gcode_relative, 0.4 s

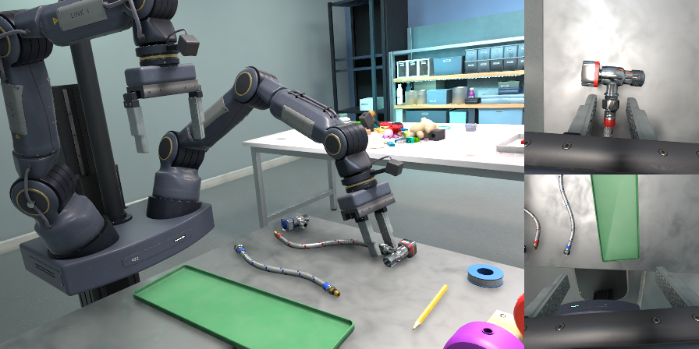R 473 -129 286, 0 0 -100, 0 -100 0, 110. L 715 153 19, 35 -8 -93, -22 -98 0, 38. Camera 1044 -550 380, -64 72 -24, 76 64 -11

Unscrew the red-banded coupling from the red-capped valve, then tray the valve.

T2 G91 G1 X0.0 Y0.0 Z0.0 A-0.1 B0.1 C0.3 S0.0
